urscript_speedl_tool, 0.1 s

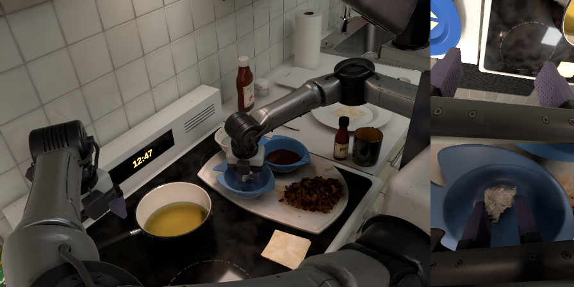R 23 710 825, 4 99 15, 97 0 -25, 33. L -259 490 461, 0 100 0, 62 0 79, 94. Base. Camera 1677, -6 58 81, 100 10 0

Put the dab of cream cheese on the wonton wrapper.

speedl(in_tool([0.006, 0.000, -0.137, 0.00, 0.00, 0.00]), a=5) # right
rq_move(166) # right
speedl(in_tool([0.000, 0.000, 0.000, 0.00, 0.00, 0.00]), a=5) # left
rq_move(0) # left
set_base([0.000, 0.000, 0.00])
